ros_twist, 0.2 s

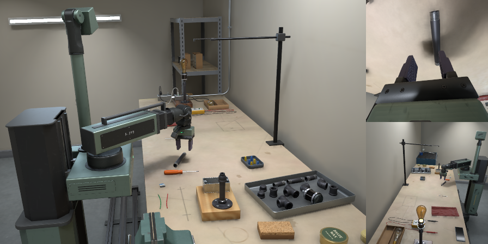R 402 294 82, 0 0 -100, -92 39 0, 50. Base. Camera 238 -1284 705, 10 95 -30, 99 -11 -3

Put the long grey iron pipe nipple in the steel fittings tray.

twist: {linear: {x: -0.069, y: 0.074, z: 0.000}, angular: {x: 0.01, y: -0.02, z: -0.11}}
gripper: {position: 0.050}
cmd_vel: {linear: {x: 0.000, y: 0.000}, angular: {z: 0.00}}
